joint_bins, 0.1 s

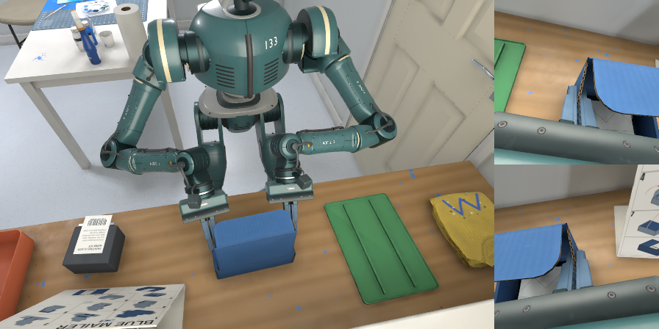R joints 35 35 -41 120 22 -85 44, 520 -158 892, 70 9 -71, 13 -99 1, 2. L joints 60 24 -73 112 22 -91 72, 511 43 891, 70 -3 -72, -6 -100 -1, 2. Torso joints 348. Base. Camera 820 -127 1576, -61 11 -79, 18 98 0

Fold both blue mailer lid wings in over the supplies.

121 129 124 134 111 133 137 0 125 128 121 133 112 125 138 0 128 128 128 128
